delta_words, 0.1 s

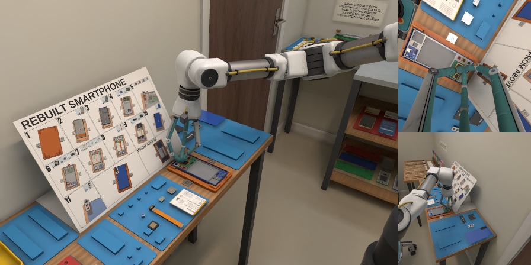R -51 586 761, -12 99 -11, -82 -4 58, 0, tips 0 -5 199, 6 3 200, -6 3 200. Base. Camera 612, 1 54 84, 100 -1 0

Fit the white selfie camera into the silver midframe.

R left 1 down 1 tipright 5t500505499i493497497m506496498 B500500500
